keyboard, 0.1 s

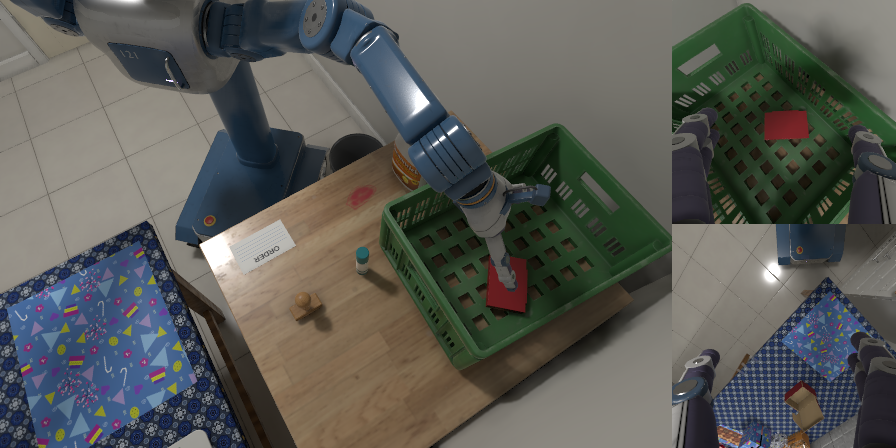R -774 444 436, 0 100 0, 97 0 -24, 126, tips 0 -75 146, 12 74 147, -12 74 147. L 255 599 262, 60 79 -13, -29 7 -95, 126, tips 0 75 146, 12 -74 147, -12 -74 147. Camera 1690, -4 90 44, 100 5 0

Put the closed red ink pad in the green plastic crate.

esc
